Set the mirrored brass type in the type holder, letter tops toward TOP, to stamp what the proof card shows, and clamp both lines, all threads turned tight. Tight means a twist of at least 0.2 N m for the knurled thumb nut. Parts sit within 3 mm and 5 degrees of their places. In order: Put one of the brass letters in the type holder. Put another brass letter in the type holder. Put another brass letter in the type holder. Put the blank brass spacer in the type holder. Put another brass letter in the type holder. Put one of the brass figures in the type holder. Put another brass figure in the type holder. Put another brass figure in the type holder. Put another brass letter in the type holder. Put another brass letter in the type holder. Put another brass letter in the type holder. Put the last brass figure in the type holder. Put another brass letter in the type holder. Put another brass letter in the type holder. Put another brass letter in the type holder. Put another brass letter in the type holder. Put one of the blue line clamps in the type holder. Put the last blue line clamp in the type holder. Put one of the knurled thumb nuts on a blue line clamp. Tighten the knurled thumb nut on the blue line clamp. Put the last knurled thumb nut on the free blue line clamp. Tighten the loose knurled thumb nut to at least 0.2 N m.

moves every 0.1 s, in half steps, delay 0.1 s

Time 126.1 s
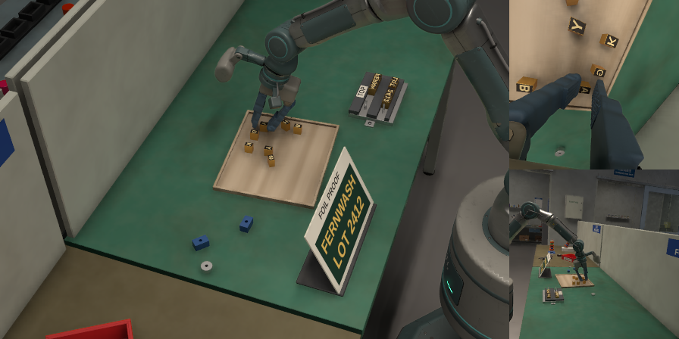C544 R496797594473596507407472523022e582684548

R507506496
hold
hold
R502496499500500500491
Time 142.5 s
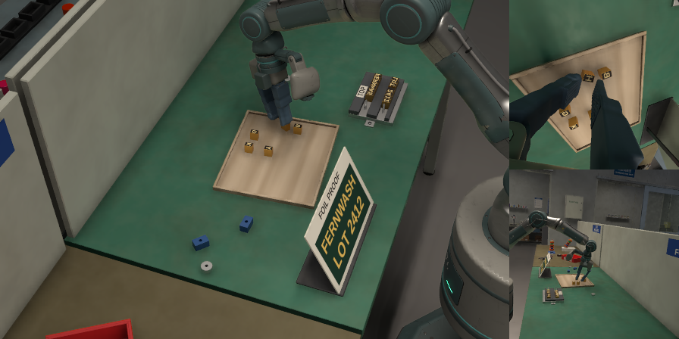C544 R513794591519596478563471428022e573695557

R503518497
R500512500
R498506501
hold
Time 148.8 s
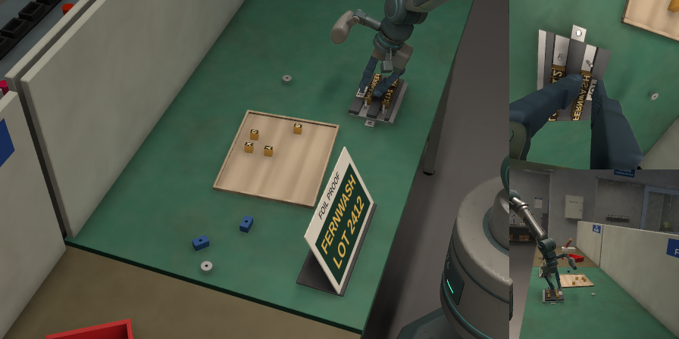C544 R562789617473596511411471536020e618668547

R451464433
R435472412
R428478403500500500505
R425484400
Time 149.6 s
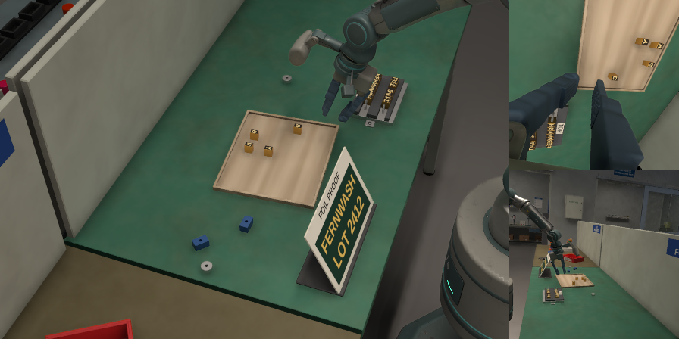C544 R534781581474596511411471536025e614664530

R425496398
R425500398501502502500
R425502398
R425506398
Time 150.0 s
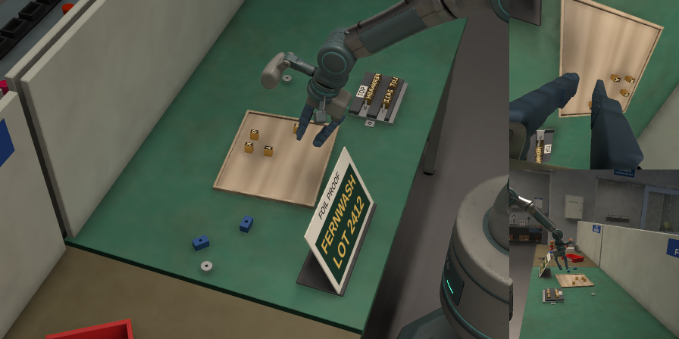C544 R518781560473596513412471537025e608665525

R425510400
R425512400
R423518401
R426526402
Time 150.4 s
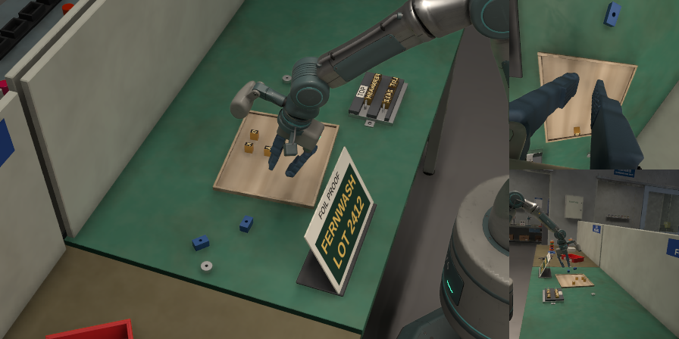C544 R502784539473596512412471537025e597669520

R429532407
R441536421
R457538439
R474536464
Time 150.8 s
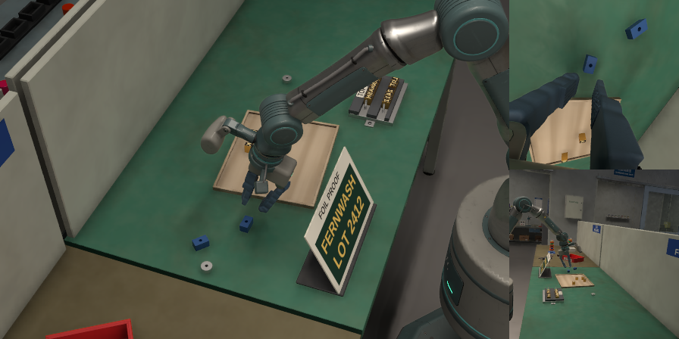C544 R489792521473596512412471537025e584675514

R487528483
R497516495
hold
hold
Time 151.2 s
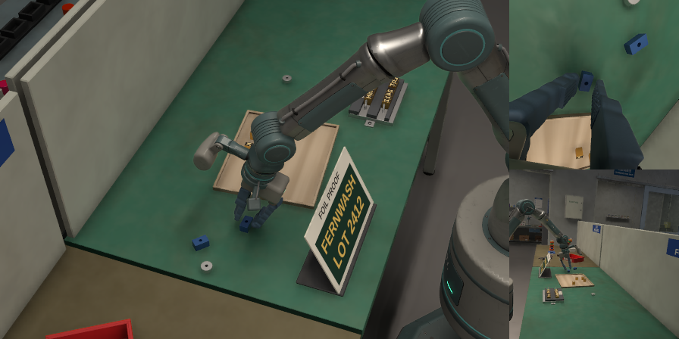C544 R487796520473596512412470537025e581677514

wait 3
R502498501
hold
hold
R502496501
hold
R502498501
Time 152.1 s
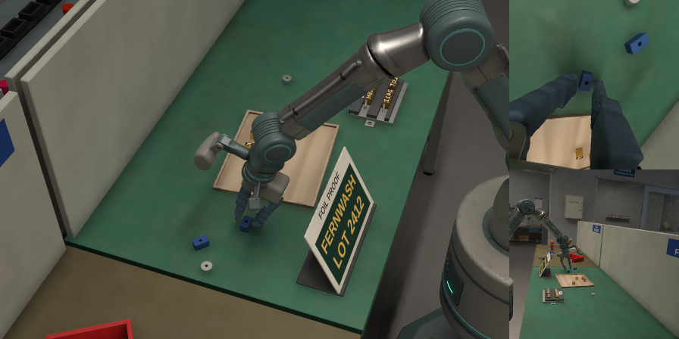C544 R488795520473596512412470537025e581677514

R498508501
R494516500
R494518500
R500514500
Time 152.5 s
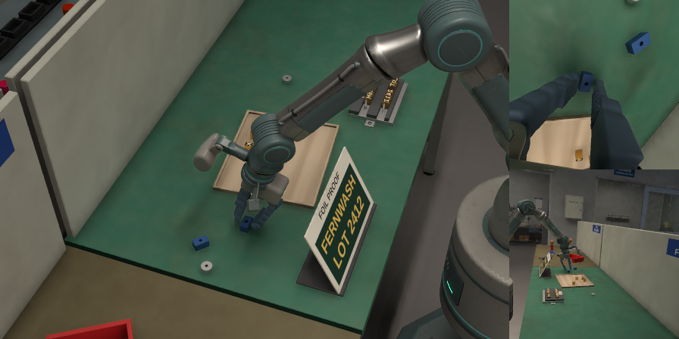C544 R487798520473596512412471537025e579679514

R506510498
R508506498
R506502498
hold
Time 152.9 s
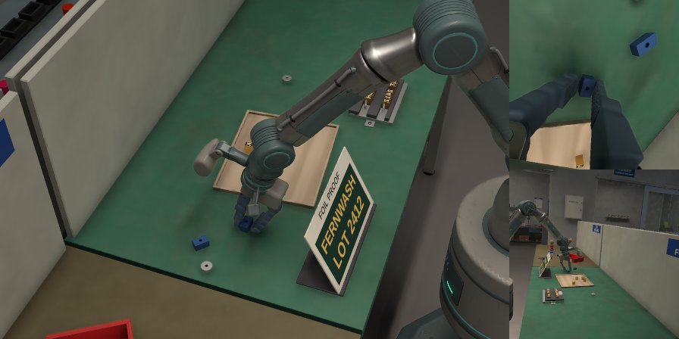C544 R487800520473596512412470537025e579679514

hold
R502498499500500500488
hold
hold
hold
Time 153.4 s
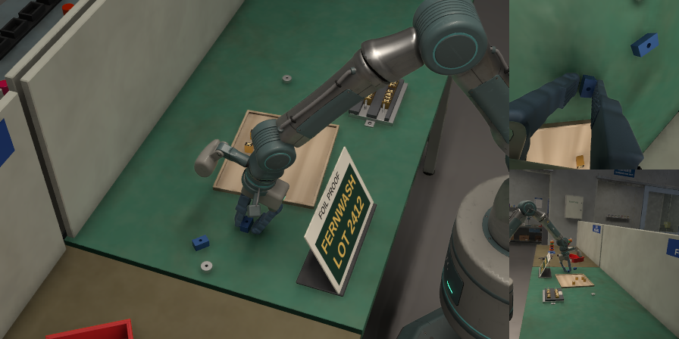C544 R487800520473596512412470537018e579679514

R502498501500500500492
hold
hold
R502486499
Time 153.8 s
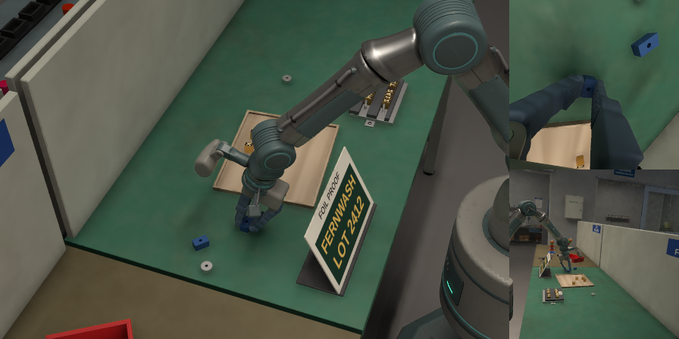C544 R487800520473596512412470537018e579679514

R502474501499500496500
R508460508496500493500
R520452520494500487500
R544454540493500483500
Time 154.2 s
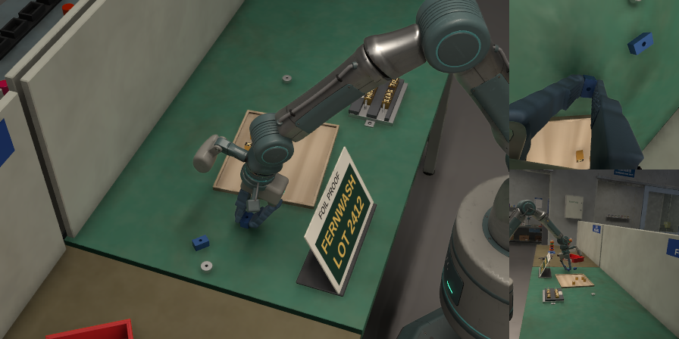C544 R488795521476597510411474537018e582677515

R564464561493500481500
R582476579491500482500
R591480589490500480500
R593484593493500481500
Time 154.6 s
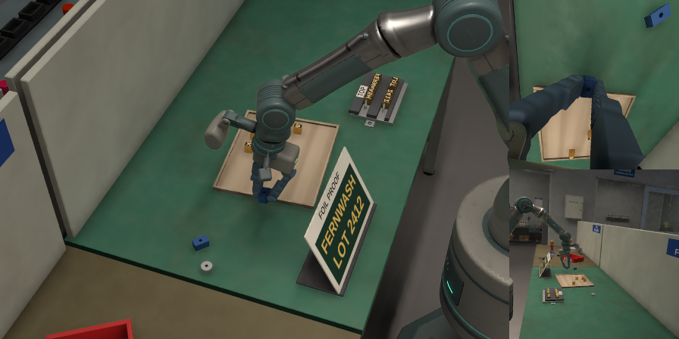C544 R502789535489599504408488538018e589673522

R592488593496500485500
R593492593497500488500
R593492593498498492500
R592494595
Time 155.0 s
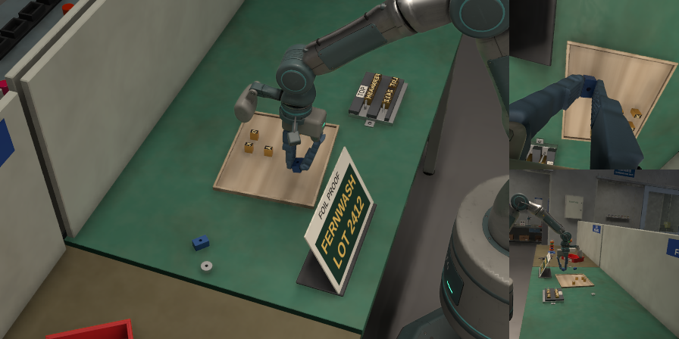C544 R521787554498600500407499538018e598670529

R592496595502500499500
R592498593505500505500
R592500593506500509500
R592500593508500512500
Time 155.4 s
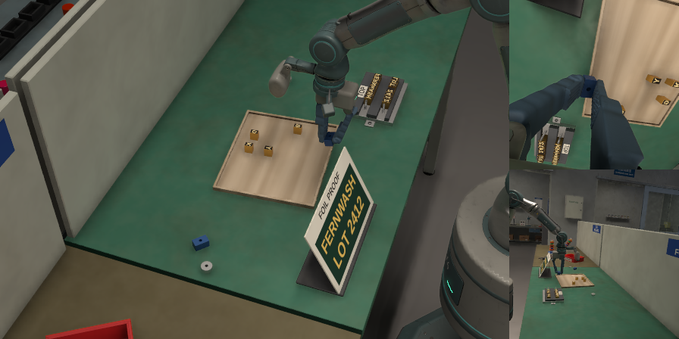C544 R542787576495600501407495537018e609666534

R592500595509500516500
R592500595510500520500
R589502592512500520500
R578504580511500518500
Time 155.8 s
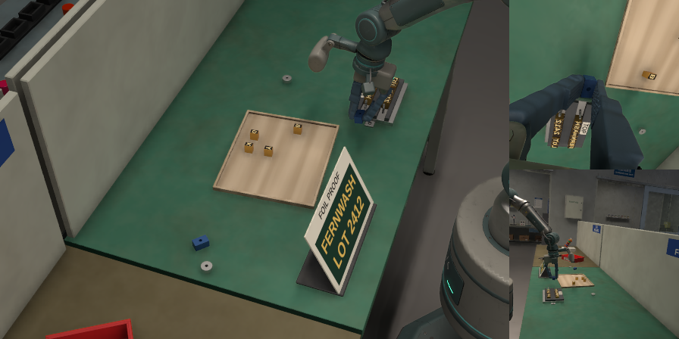C544 R560787596481598506409481536018e619664536

R563504566510500516500
R544504546508500512500
R529506530504500507500
R514504513503500503500
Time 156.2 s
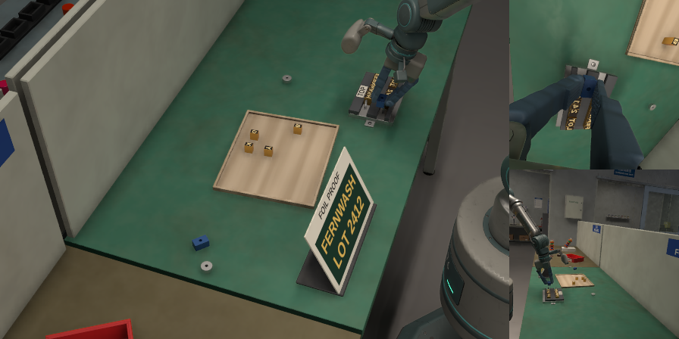C544 R569788606473596510411471535018e623664539

hold
hold
hold
hold
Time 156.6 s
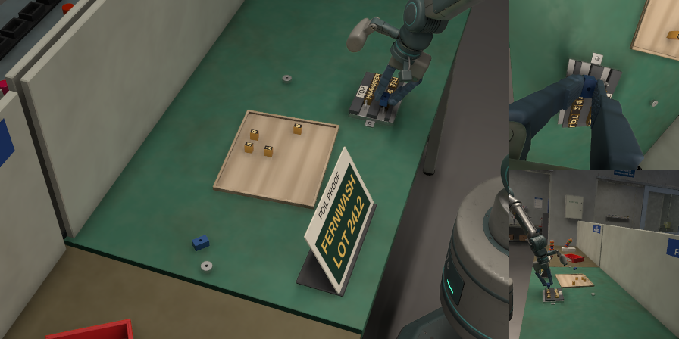C544 R570789607472595511411470535018e623664539

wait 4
R501502496
R501506496
R501510496
R501514498
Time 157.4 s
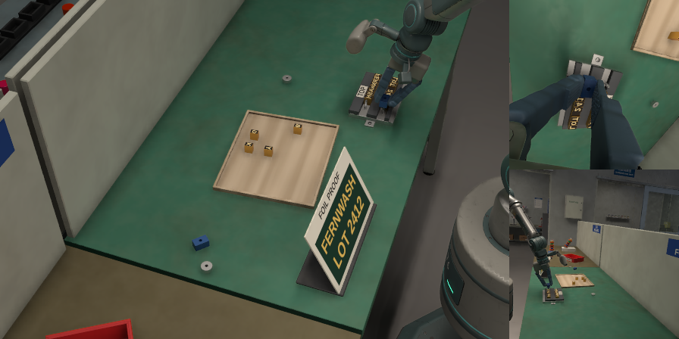C544 R570791607472595511411470534018e623665540

R501518498
R502518499
R504516499
R502514499
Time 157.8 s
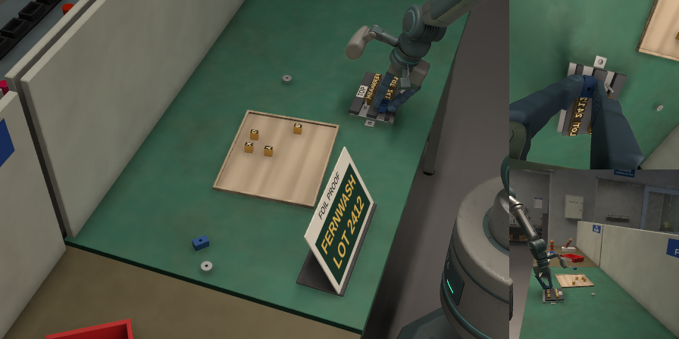C544 R570795607472595511411470535018e621666543

R501510498
R501508498
hold
hold
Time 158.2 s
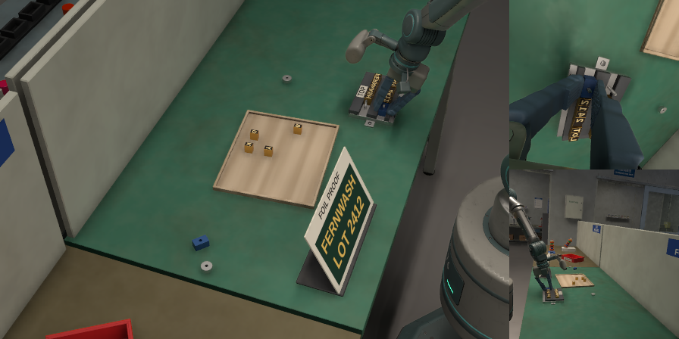C544 R570797607472595511411470535018e621666544

R502500499500500500510
R502500499500500500504
R502498499
R503498497
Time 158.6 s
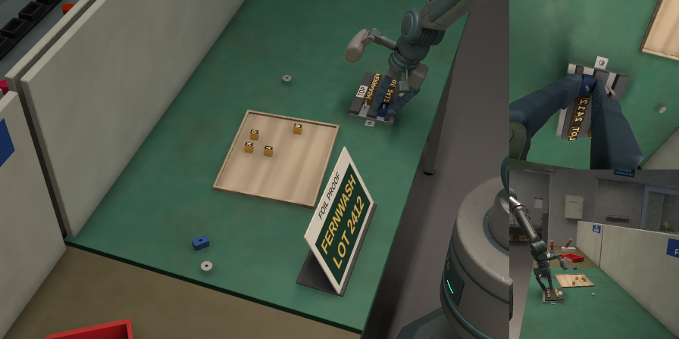C544 R570796607472595511411470535020e621666544

R501492498
R501484498
R501472498500498500500
R494458491500492500500
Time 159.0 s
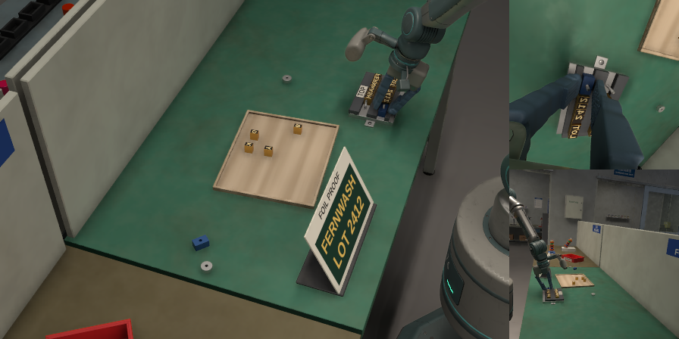C544 R570794607472595510411470534022e622665542

R482448480501482502500
R457452456501470502500
R432464433500458500500
R415482415500448500500
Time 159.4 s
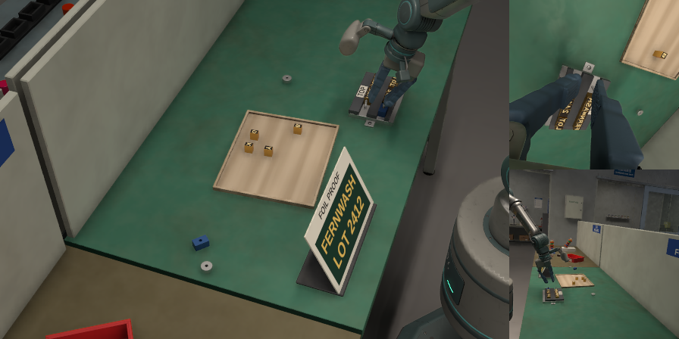C544 R562785599471595505406470516022e623664535

R408492405498442501500
R404496399498440501500
R402498400499440502503
R404500399499440502500
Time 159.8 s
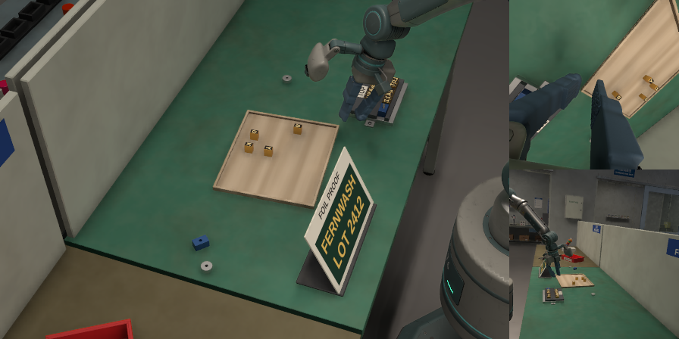C544 R542784579472596493407471476022e616665534

R405498401499440502500
R405498401499440502500
R407498401497440503500
R407498403496440501500
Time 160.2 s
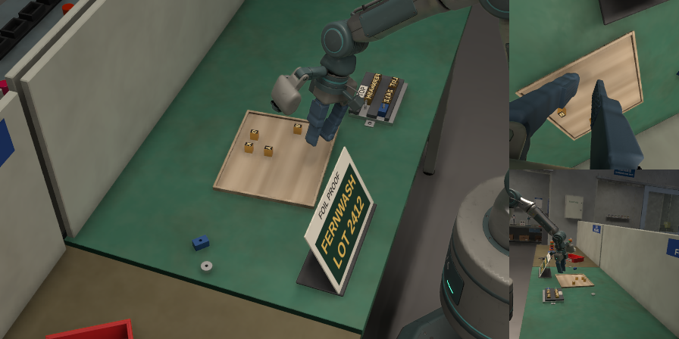C544 R522784559477596482426471440025e604668533

R407498403498442501500
R407500403499442502500
R407500403497440503500
R408500405496440501500
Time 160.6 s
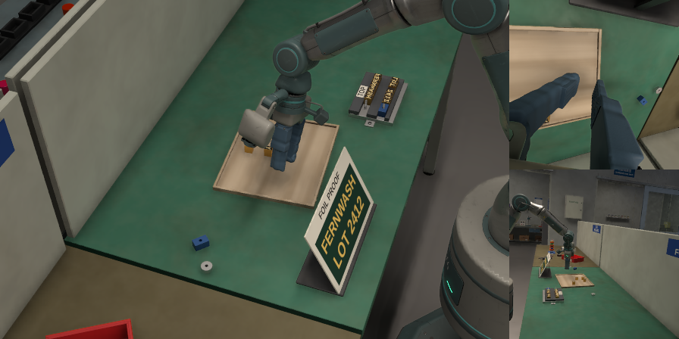C544 R501784537489596473462471412025e589674531

R408500405498440501500
R410500406499442502500
R410500406499442502500
R411506408499442502500
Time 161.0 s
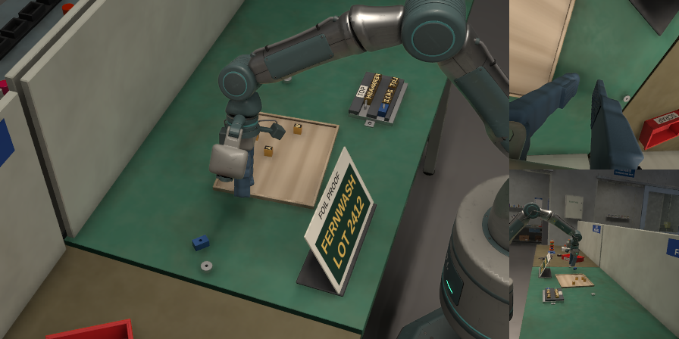C544 R484784520499596471496471404025e571686525

R414518413498442501500
R432534431498446501500
R454546452498452501500
R476544473499464502500
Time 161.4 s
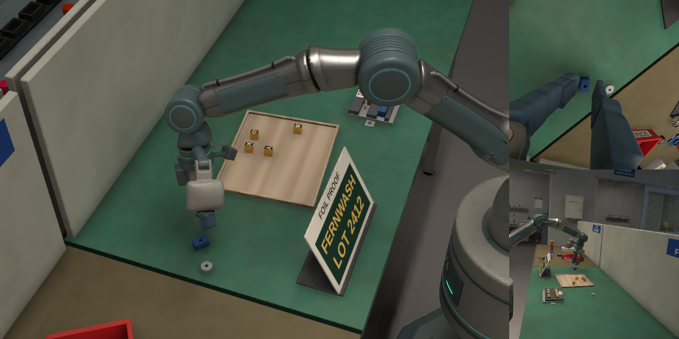C544 R469791505511596473533471410025e554704519

R491534488499476502500
R499516498499488502500
hold
hold
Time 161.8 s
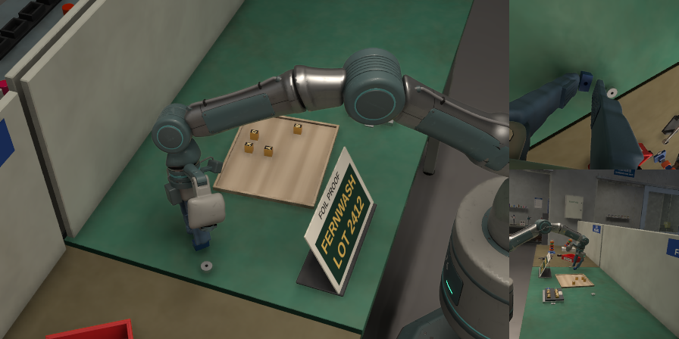C544 R468795504514595474544470415025e551709518

hold
hold
R502498501
hold
R502498501
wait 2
R503506497
R502516493
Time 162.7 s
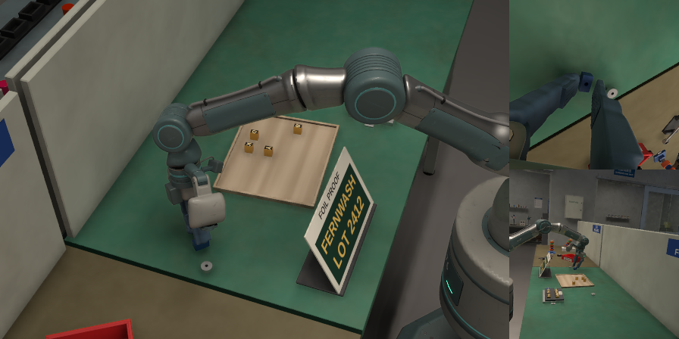C544 R468796504513595474543470415025e551709518

R502520493
R503516497
R501510502
R500506506
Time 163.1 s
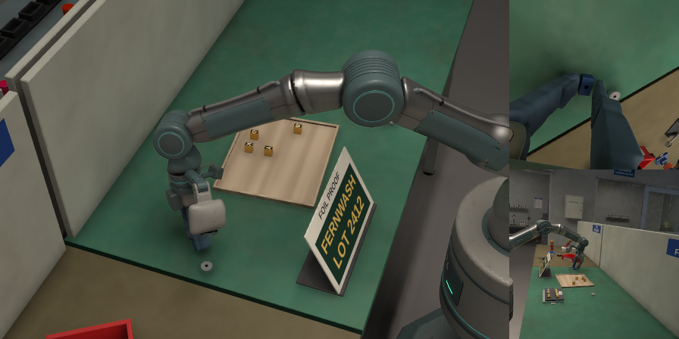C544 R468800503514595474543470415025e550710518

hold
hold
R502496499500500500488
hold
hold
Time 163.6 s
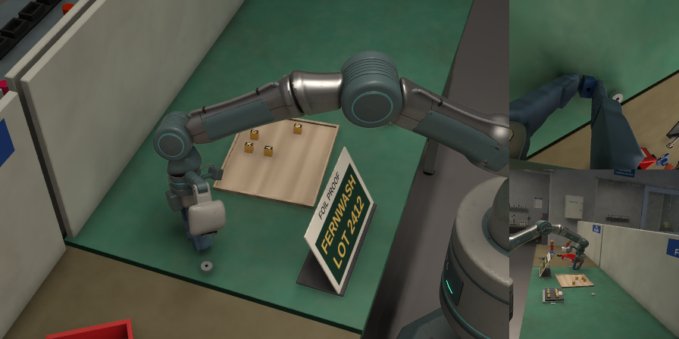C544 R468800504514595474543470415025e549711518

hold
hold
hold
R502498501500500500492
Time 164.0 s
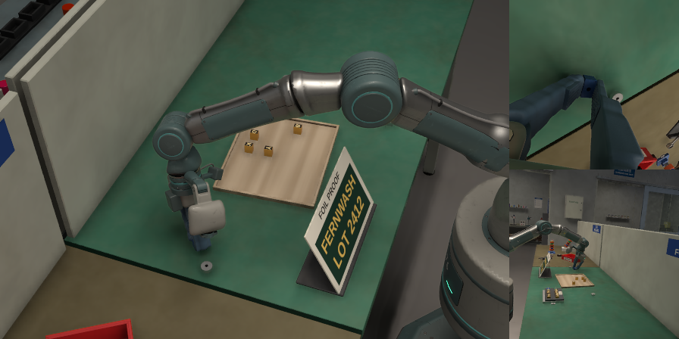C544 R468800504514595474543470415018e549711518

hold
hold
R502488499
R502474499
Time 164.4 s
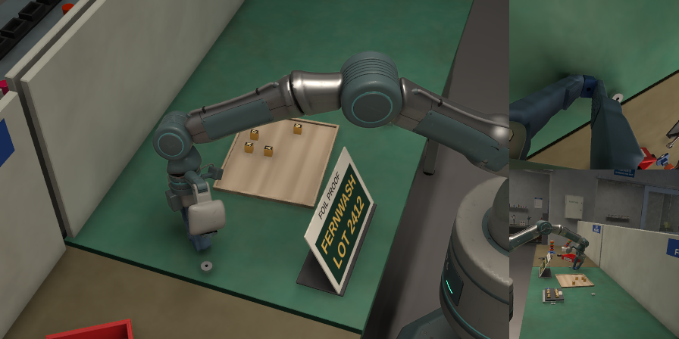C544 R468800504514595473543470415018e549711518

R505454505500498500500
R514442513500494500500
R534442534500490500500
R557450557500488500500
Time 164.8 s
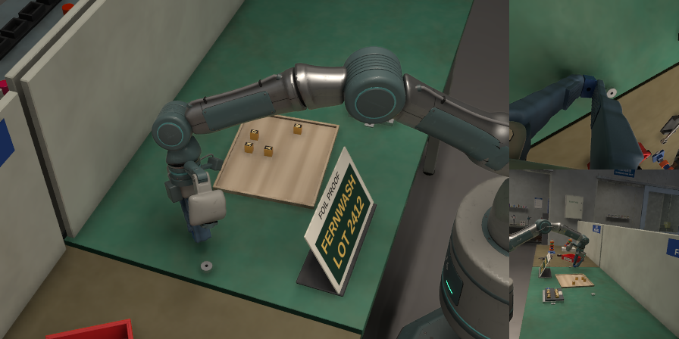C544 R469791506514595474546470416018e553705519

R575466579500486500500
R586482589499482498500
R589494592499482498500
R589496592499482498500
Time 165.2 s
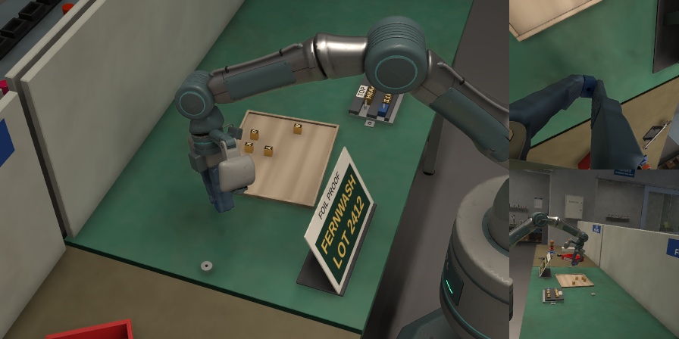C544 R487786525517595475556470423018e564693527

R592496593502482499500
R592496593502482499500
R590496594502482499500
R590498594501482498500
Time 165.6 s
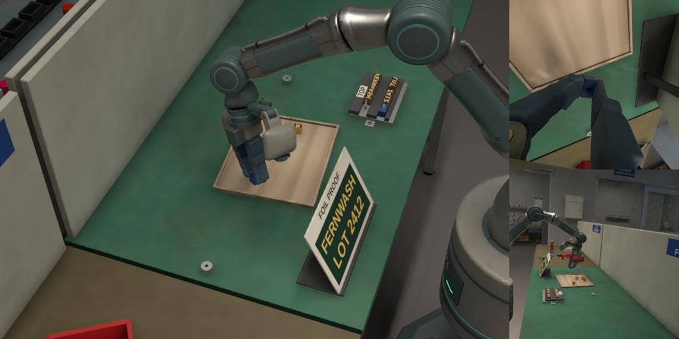C544 R503786542520595477564470429018e575684534

R590498594501482498500
R590498594501482498500
R590498594502482499500
R590498594502482499500
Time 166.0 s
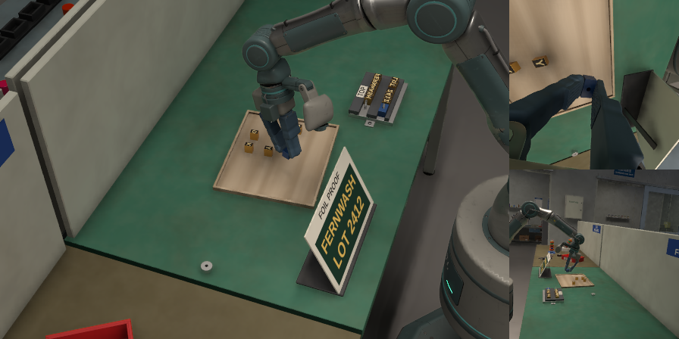C544 R521786561523595480573470438018e584680540

R589496592502482499500
R590496594502480499500
R590496594502480499500
R590498594501482498500
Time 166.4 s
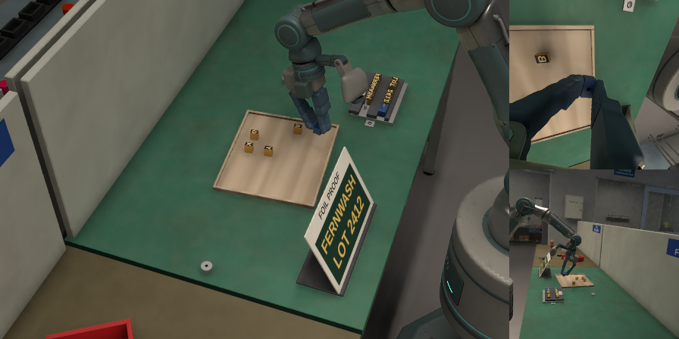C544 R540786581525595483580470449018e592677547

R590500594501482498500
R587500592502482499500
R578504580502484499500
R561508564502484499500
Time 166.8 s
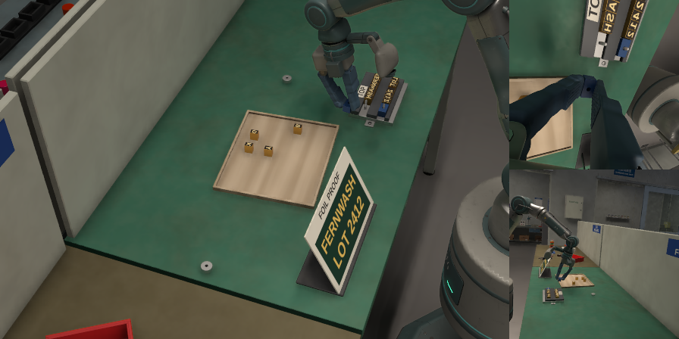C544 R558786600527595486586470459018e599676553

R541512543502488499500
R526510526502492499500
R513506511
hold
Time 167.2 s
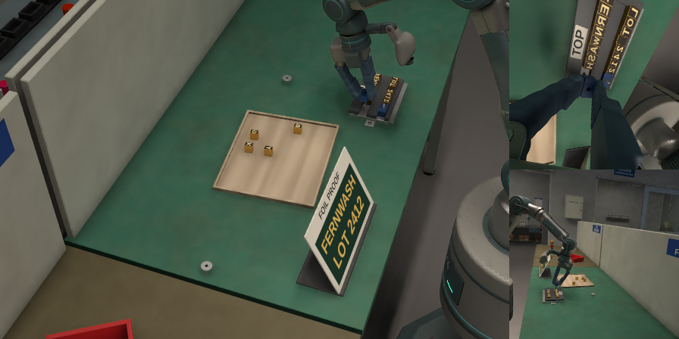C544 R565789609528595489589470465018e600677556

hold
hold
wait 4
R501502498
R501506496
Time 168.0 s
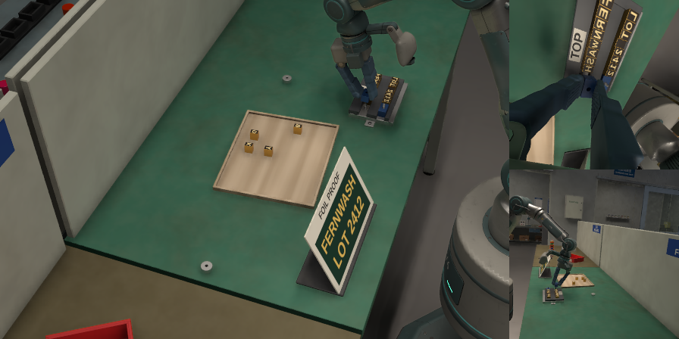C544 R565789609528595489589470465018e600677556

R501512496
R501514498
R501518498
R501518498
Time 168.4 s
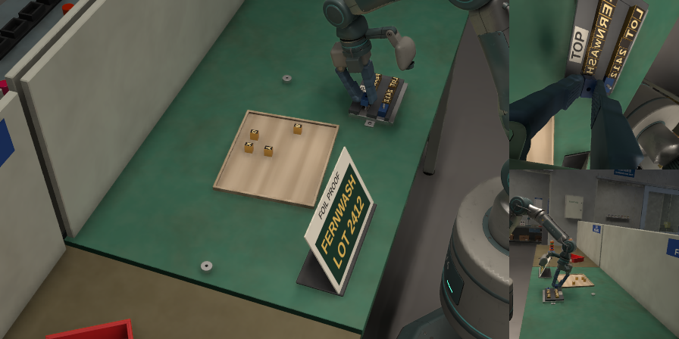C544 R565793608528595489589470465018e599678557

R502516499
R502512499
R502508499
R501506498
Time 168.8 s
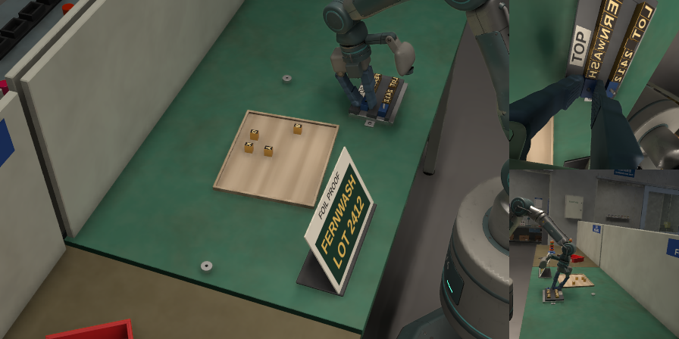C544 R565796609528595489589470465018e598679559

R501502498
hold
hold
R501500498500500500510
R501500498500500500504
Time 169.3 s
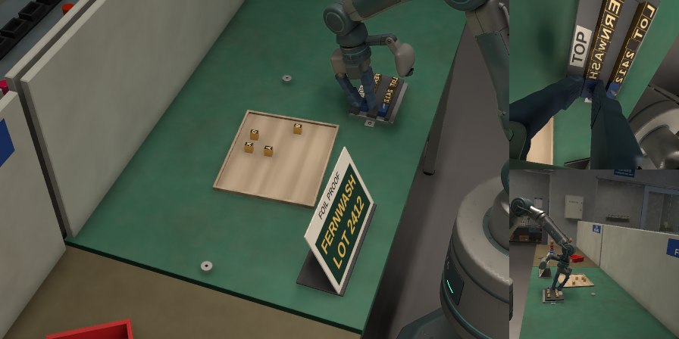C544 R565797609528595489589470465018e598679559

R501498498
R499498498
R501490498
R501480498
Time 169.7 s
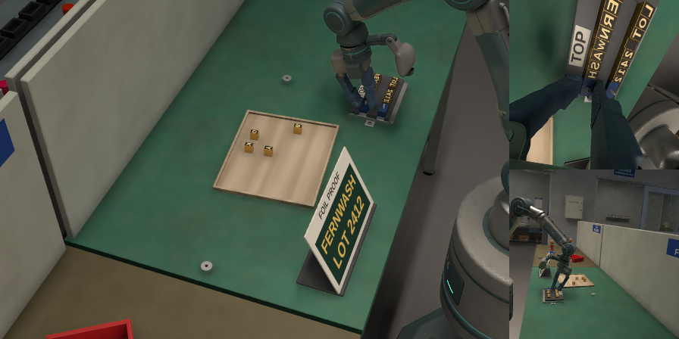C544 R566796608528595489589470465022e598679558

R498466501500496500500
R491452506500492500500
R473450522501482502500
R447460541501472502500
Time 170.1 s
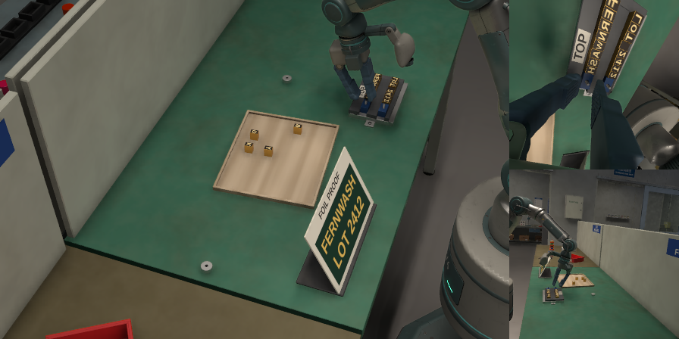C544 R563788611528596491591470471022e599678556

R425476560501464502508
R409488570501458504500
R404496574502454506500
R400498575500454506500
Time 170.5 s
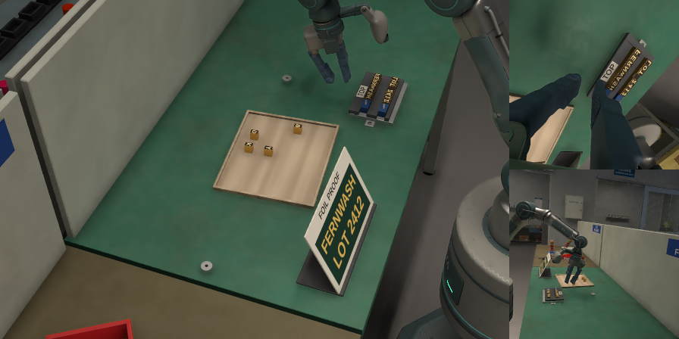C544 R545784624528596499596472498030e589687563

R400506575499454504500
R402518574501454504500
R416532566502456506500
R437546550502460506500
